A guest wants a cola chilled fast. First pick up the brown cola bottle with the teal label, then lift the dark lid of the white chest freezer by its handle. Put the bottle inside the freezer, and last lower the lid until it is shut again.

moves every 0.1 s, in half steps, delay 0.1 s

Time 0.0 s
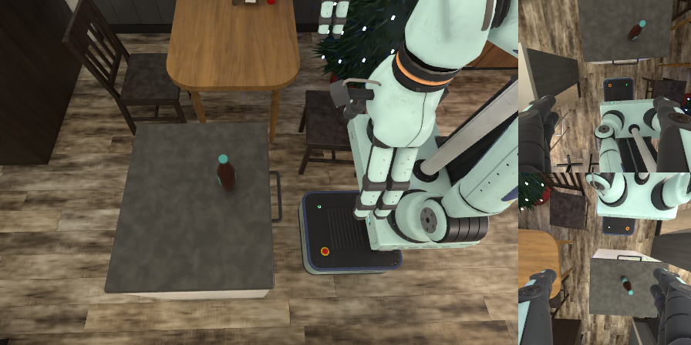C564 R538599403500600500503500400152t500408677i515590678m485590678e610577423 L542599304500600500497500600152t500592677i515409678m485409678e616578316

hold
R496508496t500504500i500497500m500497500 L504504490504500501500t500496500i500504500m500504500
R486520489500498503500t500507500i500493500m500493500 L509512475510500507500t500493500i500508500m500508500
R476534479500496503500t500510500i500490500m500490500 L513522456517500511500t500490500i500510500m500510500
R469544472499494504500t500510500i500490500m500490500 L517530443523500514500t500490500i500510500m500510500
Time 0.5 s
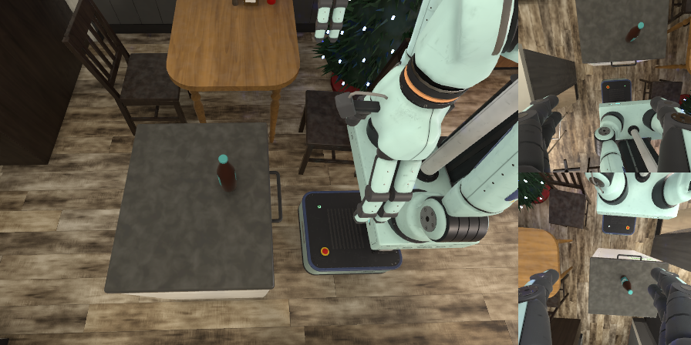C564 R535602401499600500504500400148t500414677i515584679m485584679e609577423 L543601301496600505498495600148t500586677i515416678m485416678e618577315

R463552466497494506500t500509500i500490500m500490500 L519540436527500516500t500491500i500510500m500510500
R460556463499494507500t500507499i500490499m500490499 L519550434531500517500t500493500i500510500m500510500
R458556463497492508500t500506499i500490499m500490499 L519560436531500517500t500494500i500510500m500510500e528498486
R456556462497492508500t500506500i500490500m500490500 L517572441532500516500t500494500i500511500m500511500e518500487
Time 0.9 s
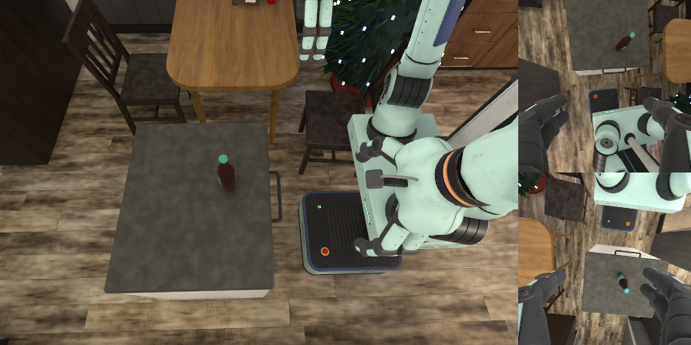C564 R527614394497600500509500400123t500425677i515571678m485571678e608578422 L547610287485595527500473596124t500575677i515429678m485429678e628576311

R455558463497492508500t500507500i500490500m500490500 L513580451532498516500t500493500i500511500m500511500
R455558463497492508500t500508500i500489500m500489500 L510590459531498514500t500493500i500511500m500511500
R456558462497492508500t500508500i500490500m500490500 L507596470531500514500t500492500i500511500m500511500
R456558462497492508500t500508500i500495500m500495500 L504602484532500513500t500492500i500511500m500511500e489498460
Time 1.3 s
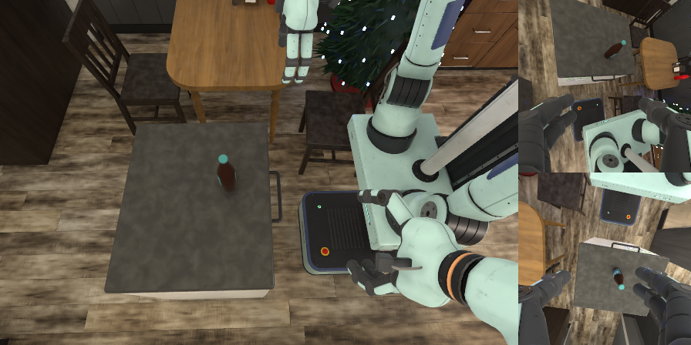C564 R518626386492600498515499401102t500434677i515558678m485558678e605578417 L549628278474583549504450587102t500567677i515442678m485442678e631576306

R456558462499492507500t500508500i500496500m500496500 L501606496531500511500t500491500i500511500m500511500e483500455
R456560465499494507500t500501500i500499500m500499500 L497606506530498510500t500491500i500511500m500511500e483502443
R456560465497492508500t500504500i500493500m500493500 L496604513531498509500t500491500i500512500m500512500e482504431
R456560465497492508500t500499500i500499500m500499500 L496602521530498507500t500491500i500512500m500512500
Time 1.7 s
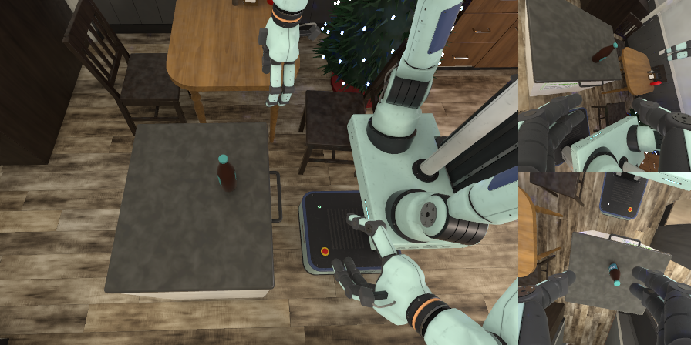C564 R508639378488599497520499402091t500440677i515554678m485554678e600579411 L549651278468566568509431572078t500556677i515455678m485455678e628576295

R456560465497492508500t500503500e477508466 L491602528528498506500t500491500i500512500m500512500
R458562466497492506500t500503500i500499500m500499500 L490602533527498504500t500490500i500505500m500505500
R460560466497492506500t500511500i500493500m500493500 L491596534524496504500t500489500i500505500m500505500
R463556469499494507500t500502500i500501500m500501500 L491586537523496503500t500489500
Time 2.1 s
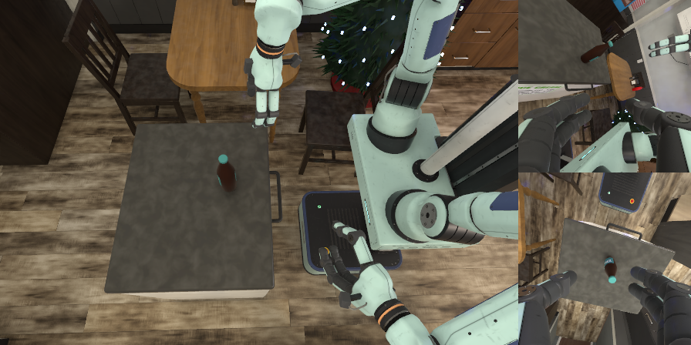C564 R499653370485599495526499403085t500444677i515551678m485551678e594581404 L547673285465547581512417554055t500544677i515467678m485467678e624580273

R466554474499494507500 L491580540521496501500t500497500i500501500m500501500
R466554474499494507500t500497500 L490580538518496501500t500493498i500506498m500506498
R466558474499492507500 L490582538517496500500t500497500i500501500m500501500e461568401
R468558476497492506500 L490582541518494499500t500498500i500501500m500501500e445572414
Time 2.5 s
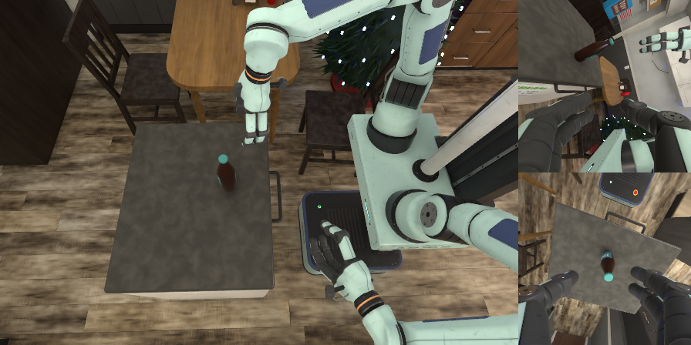C564 R491665364481598494530500405084t500446677i515552678m485552678e588584398 L545691293462532587512409539042t500535676i515471678m485471678e619592248

R470558479497494506500 L490580544517494497500t500493498i500504499m500504499e431578425
R475556483497494506500 L490580544517494497500t500498500i500499500m500499500e424582435
R480548486497494506500 L491580545516494496500t500499500e415588446
R483542491499496504500 L491578545516492496500e411592459
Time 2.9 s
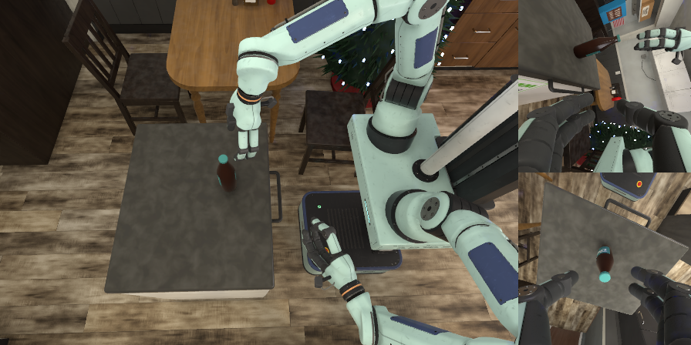C564 R485677360478597491535500406084t500446677i515553678m485553678e582587394 L542709303459520589509404526037t500531676i515472677m485472677e604610229

R490532496499496504500 L491576545513492496500e412592472
R493526499 L493574544511492494500e418596480
R496514499 L494572545511492494500e435604477
R499506499 L494574545513490493500
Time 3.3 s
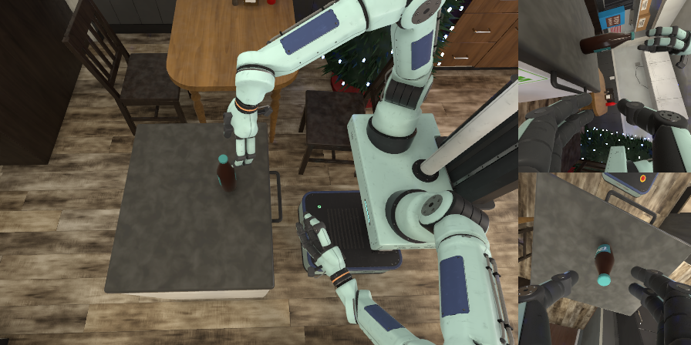C564 R482684359476597490537500407084t500446677i515553678m485553678e579589393 L540725313454511588505401515039t500532676i515470678m485470678e585632222

L494576545511490492500
L496576547510488493500
L496576547509488492500
L498568541509488492500
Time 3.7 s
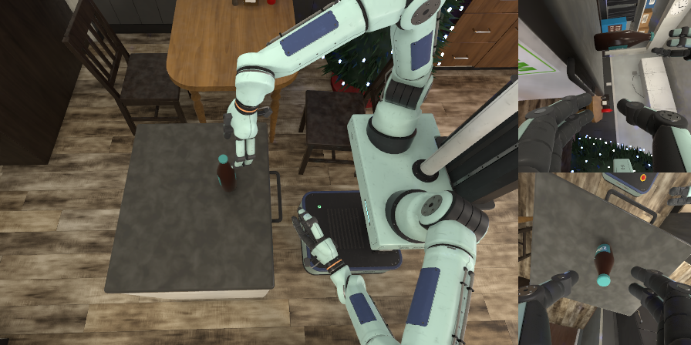C564 R482684358476597490537500407084t500446677i515553678m485553678e579589393 L539742323448505585499400505039t500532676i515470678m485470678e576659217

L499560535506490492500
L500548528504492493500
L501534521501494496500
L501518510500496497500
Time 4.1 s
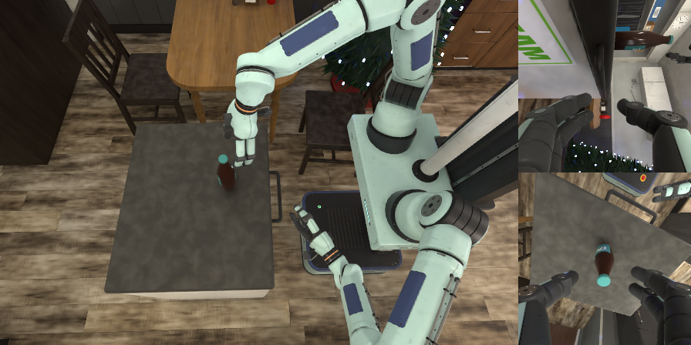C564 R482684358476597490537500407084t500446677i515553678m485553678e579589393 L539754330443503582494400500039t500532676i515470678m485470678e573681217

hold
hold
hold
R494524497t500502500i500498500m500498500 L493498501t500499500i500501500m500501500
